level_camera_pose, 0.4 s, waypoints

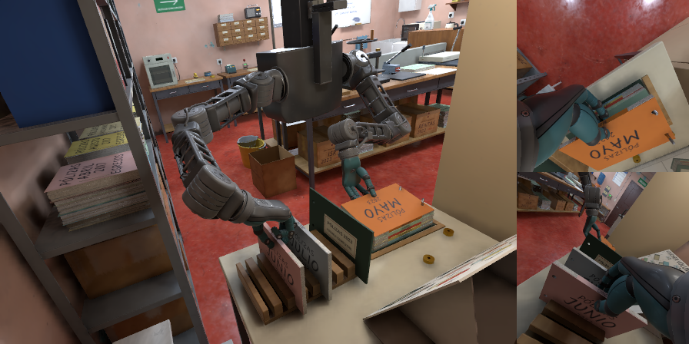R -12 427 497, 10 99 5, 90 -11 43, 15, tips 15 32 124, 24 62 125, 6 62 125, -10 40 66. L 289 500 739, 34 38 -86, 24 -92 -31, 4, tips 12 -33 124, 24 -51 124, 2 -53 126, -13 -55 123. Base. Camera 569, -6 45 89, 99 12 0
R497607374510599505590489543015t500500500i500500500m500500500r500500500 L572625435534538414524408469004t500500500i500500500m500500500r500500500 B500500500

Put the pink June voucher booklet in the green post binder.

L572626435534542416524410465000t505464483i495516491m502506497r501509496
